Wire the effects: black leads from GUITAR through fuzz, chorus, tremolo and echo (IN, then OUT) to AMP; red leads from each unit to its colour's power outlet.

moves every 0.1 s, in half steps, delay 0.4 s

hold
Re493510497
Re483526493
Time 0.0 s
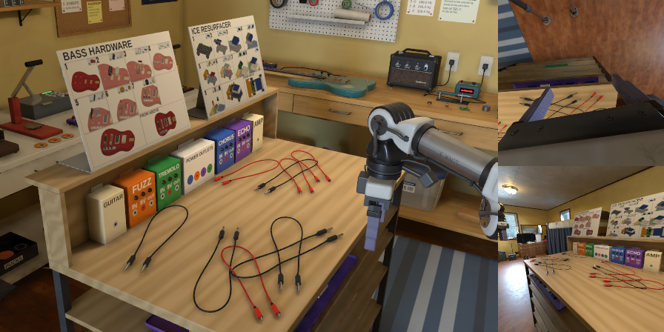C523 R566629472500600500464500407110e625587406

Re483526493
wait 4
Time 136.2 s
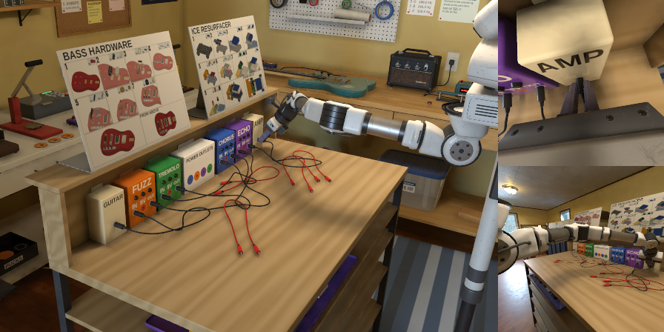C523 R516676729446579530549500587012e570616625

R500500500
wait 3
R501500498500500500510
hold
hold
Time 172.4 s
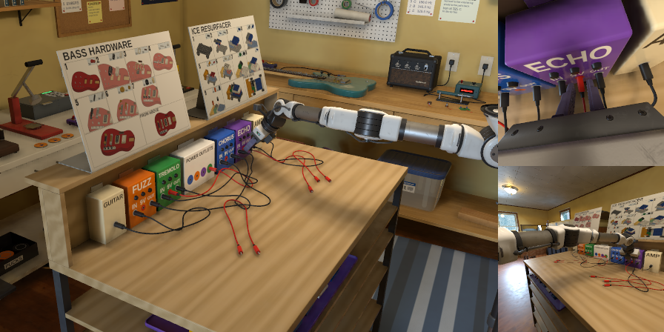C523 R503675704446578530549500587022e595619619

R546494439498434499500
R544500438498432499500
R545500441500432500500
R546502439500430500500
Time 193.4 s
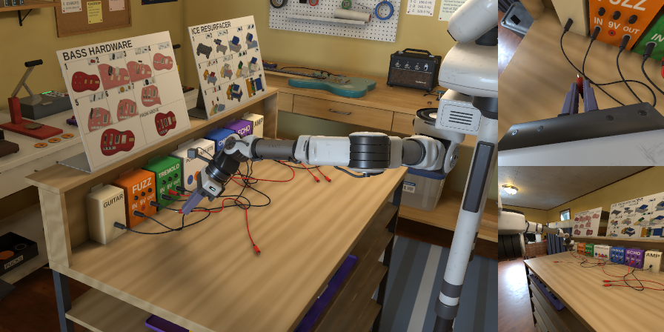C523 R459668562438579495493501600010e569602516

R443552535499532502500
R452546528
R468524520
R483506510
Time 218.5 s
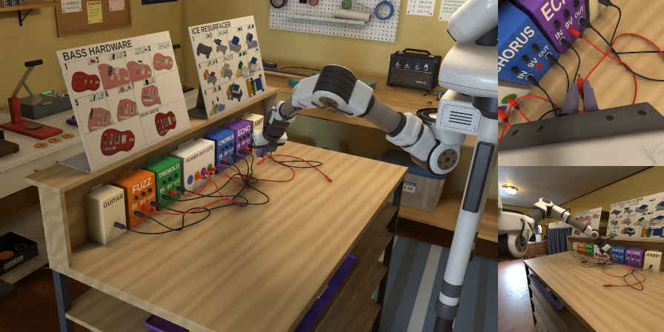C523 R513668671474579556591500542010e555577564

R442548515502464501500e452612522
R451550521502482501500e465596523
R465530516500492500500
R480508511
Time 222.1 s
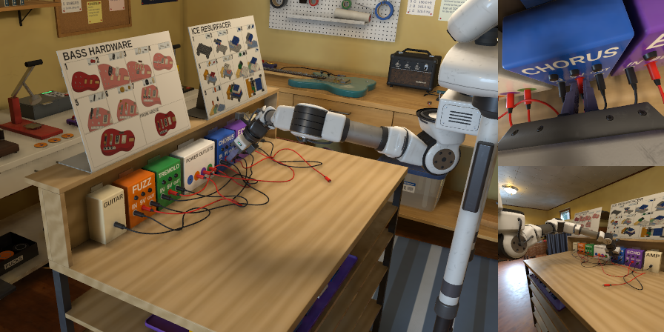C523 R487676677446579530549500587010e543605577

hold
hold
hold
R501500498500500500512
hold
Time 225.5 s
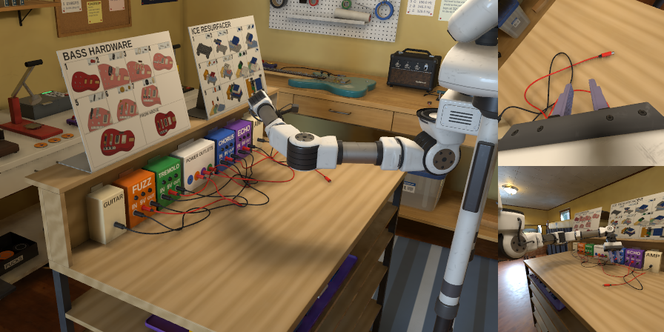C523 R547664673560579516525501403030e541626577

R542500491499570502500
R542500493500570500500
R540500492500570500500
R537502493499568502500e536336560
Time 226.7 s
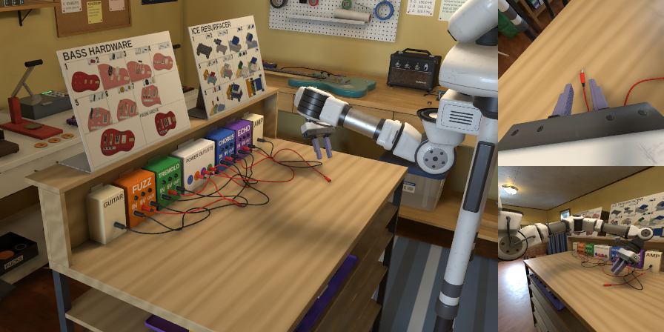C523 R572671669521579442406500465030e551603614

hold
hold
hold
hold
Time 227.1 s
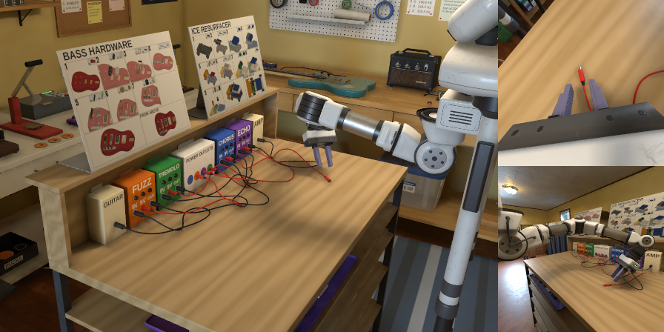C523 R573677668519579441405500469030e551607616

R503506486
R507514473501498498500
R507524466501496498500
R505530472
R505530483500498500500
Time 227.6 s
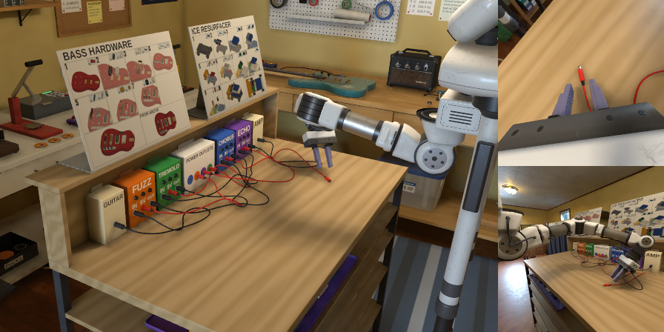C523 R573678668519579442405500469030e551608616

R501528492
R501518496
hold
hold
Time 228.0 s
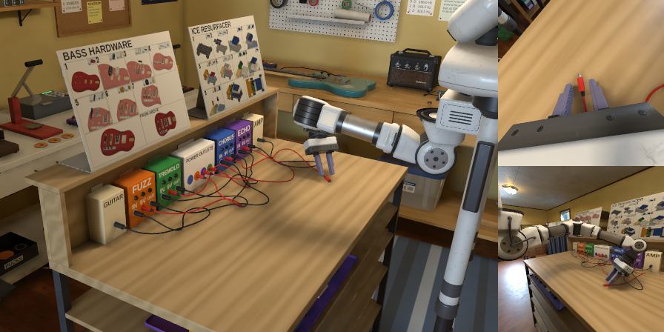C523 R574683662521579442406500467030e549609611

R500502500500500500469
hold
hold
hold
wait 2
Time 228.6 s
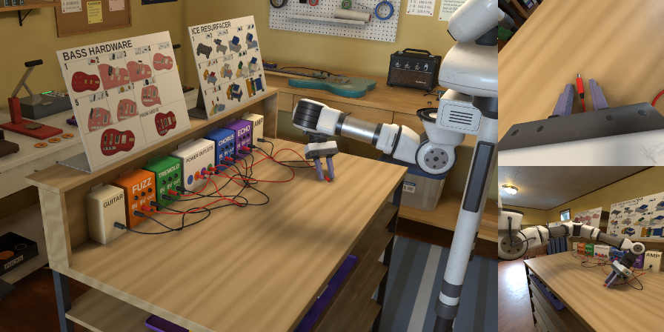C523 R574686661521579442406500466030e548611611

hold
hold
R502484501
R500462500500498500500
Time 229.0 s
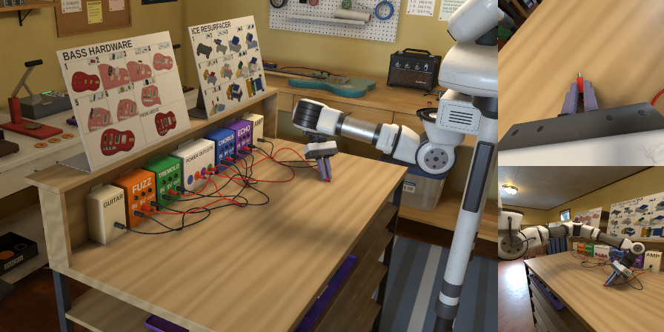C523 R574686661521579442406500466010e548611611

R491430494500488500500
R481414488500474500500e497450460
R466436482500454500500e490462444
R454470479498438499500e485484431
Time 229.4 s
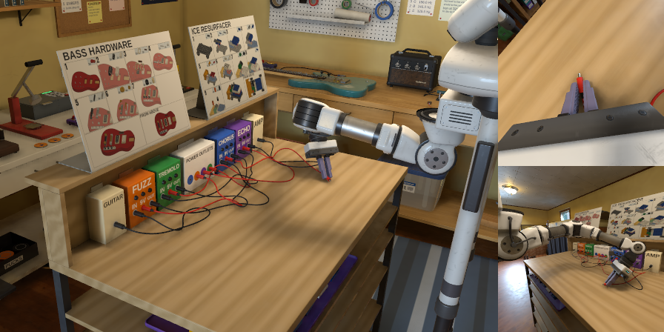C523 R574684661521579442406500466010e548611611

R449492477499430497500e483494424
R448498479500428500500
R446498478500430500500
R445498480500430500500
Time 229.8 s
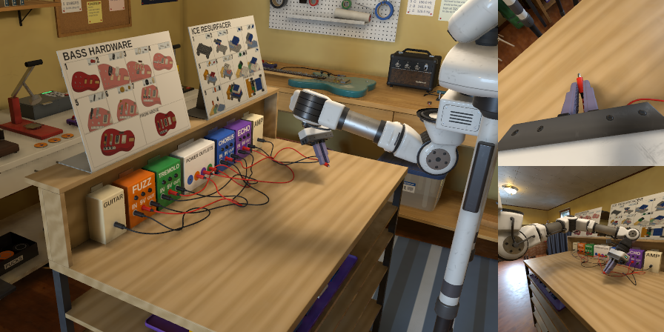C523 R569670659534579450417500444010e547602603

R443500481500430500500
R443500481500430500500e502494419
R443498481501430498500e507488423
R441498481500430500500
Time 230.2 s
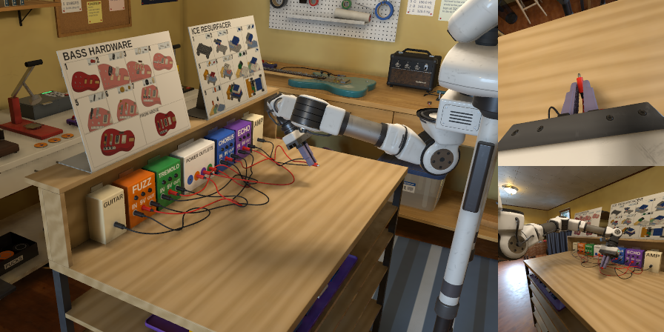C523 R558669654555579473456500410010e544602586

R438498482500430500500
R438498482500430500500
R437500481500430500500e521484431
R435500480500430500500e525478437
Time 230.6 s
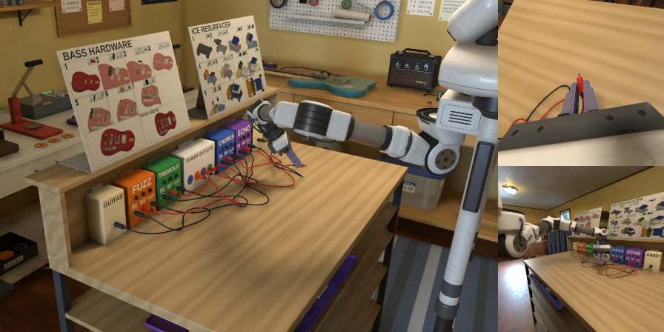C523 R546669650562579505508500400010e544601569

R434498478500430500500e528476440
R434498478500432500500e529480445
R432498477500432500500e528492442
R430500476500430500500e525496448
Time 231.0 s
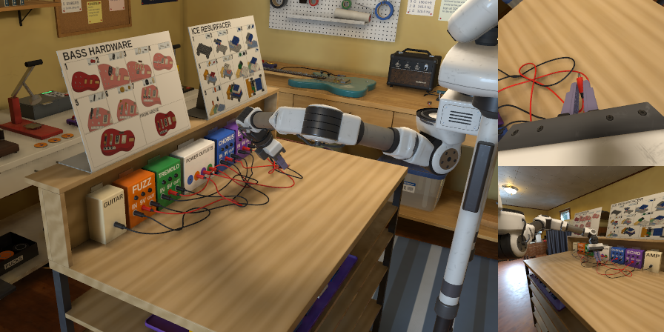C523 R532668646551579534556500417010e548598554

R431498474500430500500e528490453
R431498472500430500500e526486461
R430498472499430502500e523488469
R428498469500430500500e520484478
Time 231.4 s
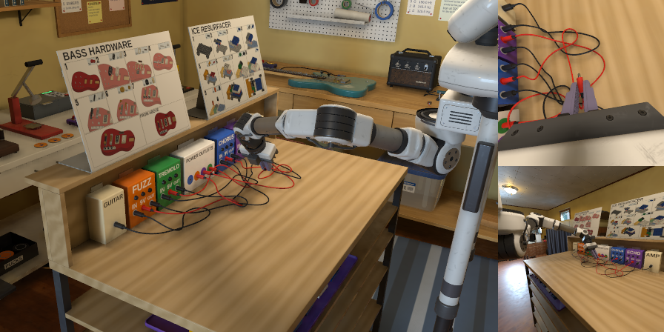C523 R518668641528579555590499456010e553595542

R428498469500428500500e516474492
R431500468500428500500e513458510
R432500466500428500500e512444529
R434500467500430500500e508436549
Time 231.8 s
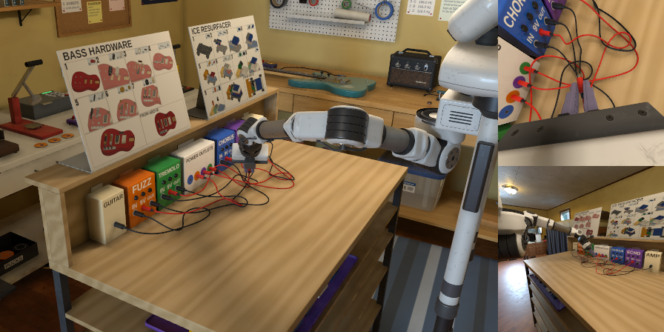C523 R503668635496579561600500506010e559593533

R436498466500432500500e505442558
R438500466500434500500e496466548
R434520482500448500500e473520530
R431548500500464500500e451572515
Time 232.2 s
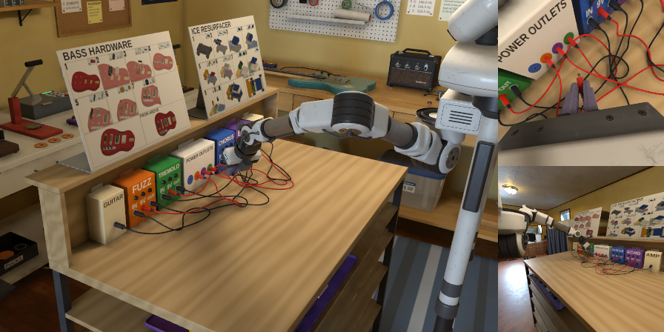C523 R488668627466579551583500555010e561585534

R442550511500480500500e453586505
R460528514e470568501
R479510509e484544498
R489504506e491530494
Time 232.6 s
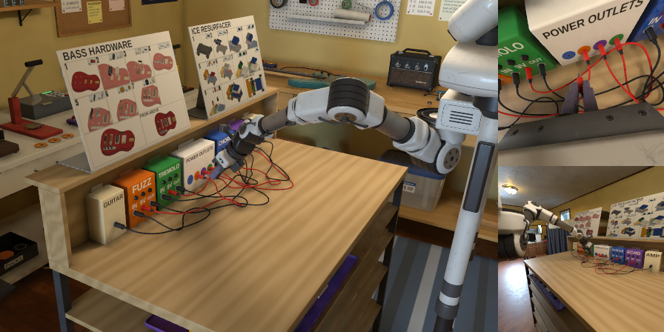C523 R474670623449579534554500584010e560580543

R494502504e494524493
R495500502e496520494
Re498514495
hold
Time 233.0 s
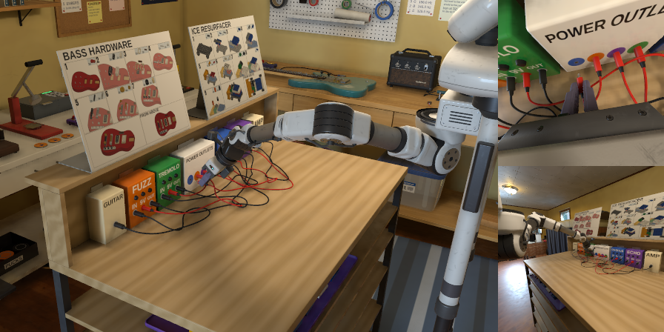C523 R467676625447579530549500587010e553595544

hold
R491500507
R480498511500498500500
R480498511
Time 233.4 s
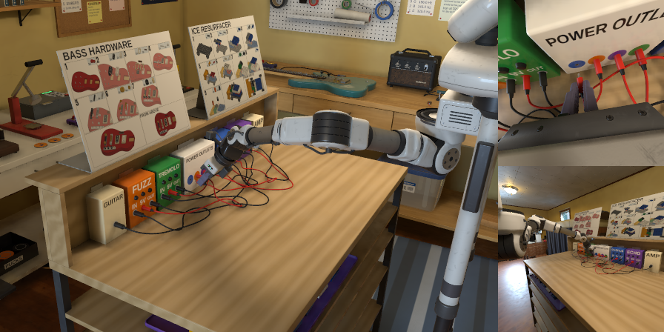C523 R466676625447579530549500587010e552599543

R486498507
R489498506499500502500
R491500505
R494500504
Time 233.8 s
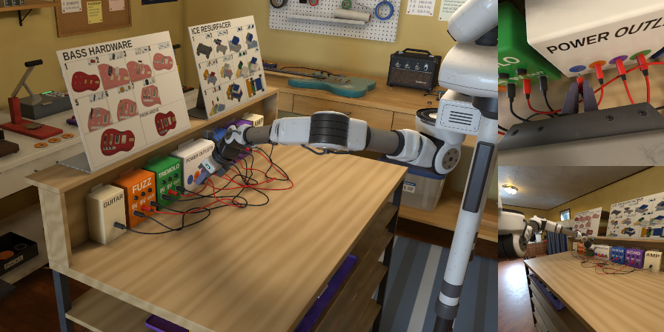C523 R463676627446579530549500587010e551600544

hold
R497502501
hold
R496502500
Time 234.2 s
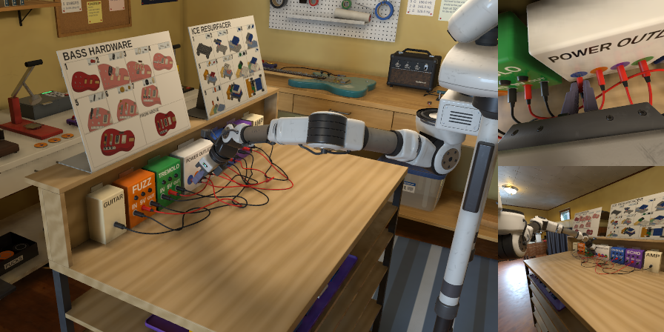C523 R461676628446579530548500588010e550601546

R489500506
R481500510502502501500
R480500511502502501500
R483500510
R484498508
R486498507
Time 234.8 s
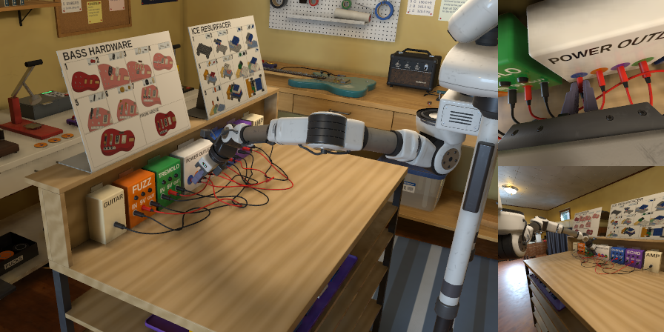C523 R461676628446579529549500587010e549601547

R491498505
R497498501
R500498500
R503498499
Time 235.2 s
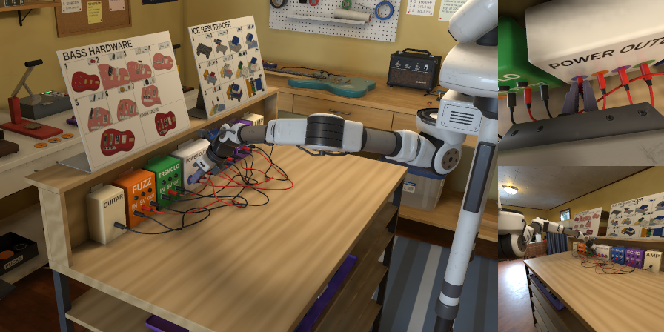C523 R460676629448580530549500587010e548603548

hold
hold
R503498499500500500512
hold
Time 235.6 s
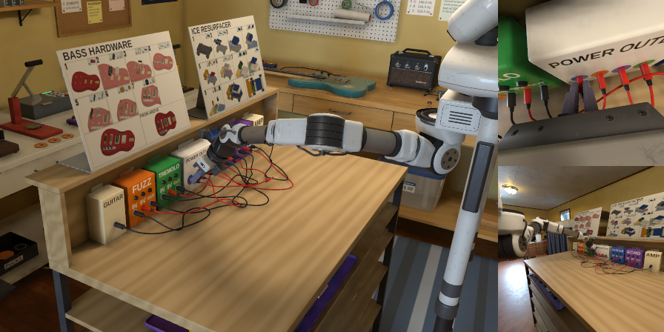C523 R460676629447579530549500587010e549602547

hold
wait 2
R501498498
R501498498
R508488497
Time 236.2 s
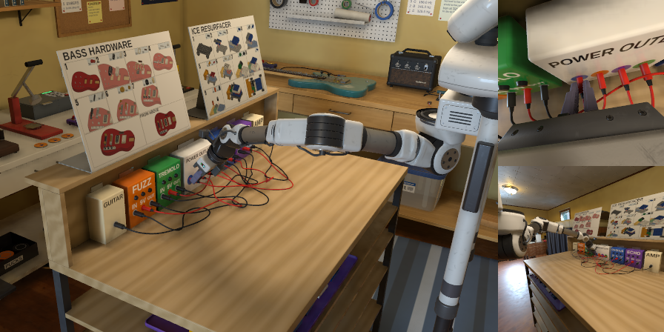C523 R460676629446579530549500587012e549602547

R519472490
R536446480e524472462
R553426470500500500540e537472440
R570414459500500500540e546488419
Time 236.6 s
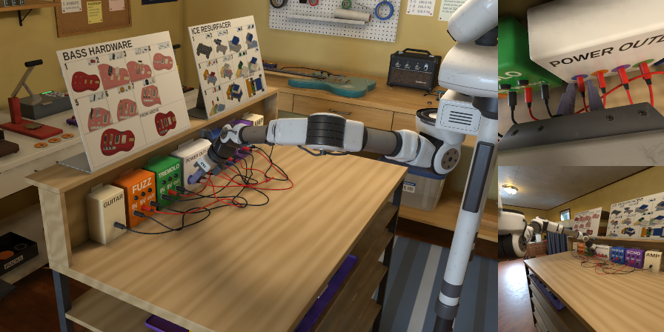C523 R460676628446579530549500587022e549602547

R581410453500500500540e552496413
R581416453500500500540e554500420
R573428458500500500540e550500436
R551452469499500497540
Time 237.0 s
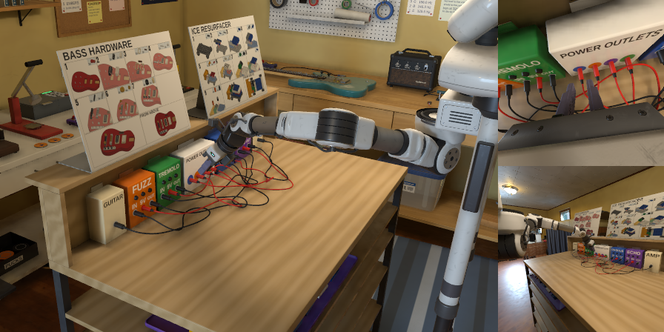C523 R469663624446578530549500587023e554596539

R531472482499502497540
R516486493500502500538
R506494496500500500500
R503498499
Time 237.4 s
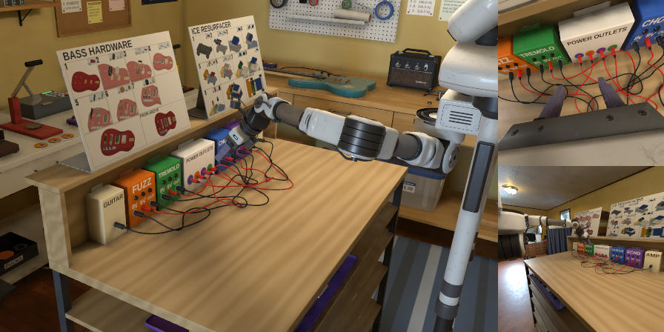C523 R485646614446578530549500587064e565595522

hold
hold
hold
hold
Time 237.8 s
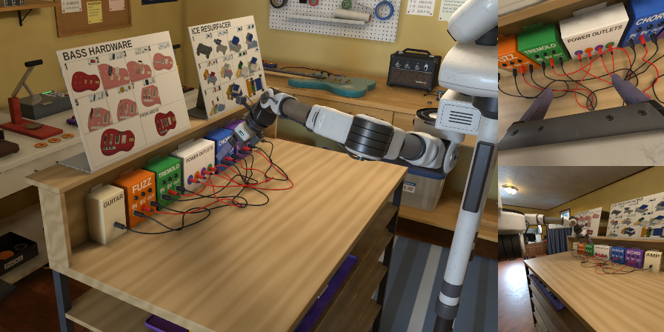C523 R488643613446579530549500587110e569594519

hold
hold
hold
hold
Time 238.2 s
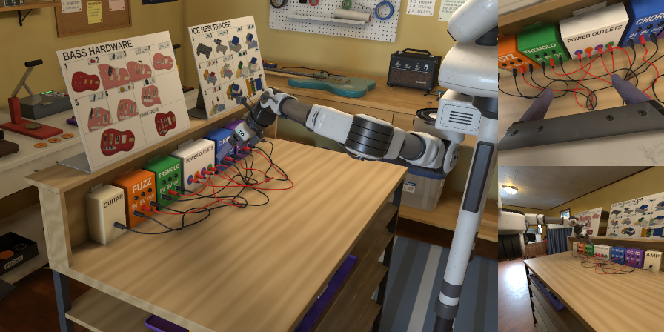C523 R488643613446579530549500587110e569594519

hold
hold
hold
hold
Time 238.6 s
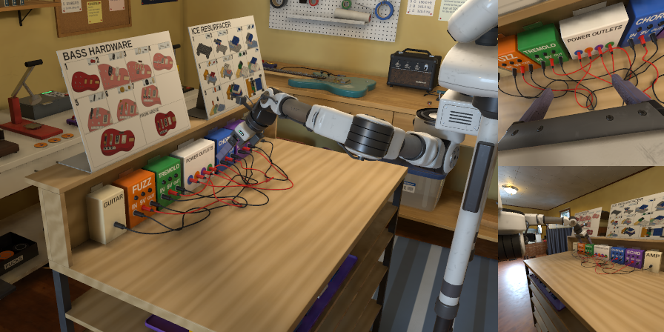C523 R488643613446579530549500587110e569594519

done
